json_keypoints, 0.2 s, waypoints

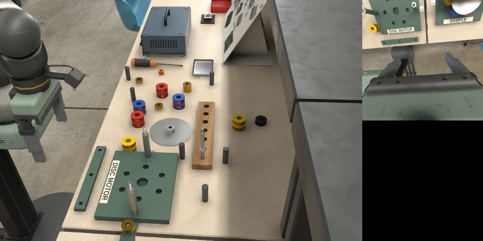R 390 -393 285, 0 0 -100, 0 -100 0, 110. Camera 726 -932 782, -10 76 -64, 99 10 -4
{"arm": {"points": [390.2, -392.7, 405.2, 390.3, -327.8, 285.2, 390.2, -457.8, 285.3]}}

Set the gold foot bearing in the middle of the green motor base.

{}
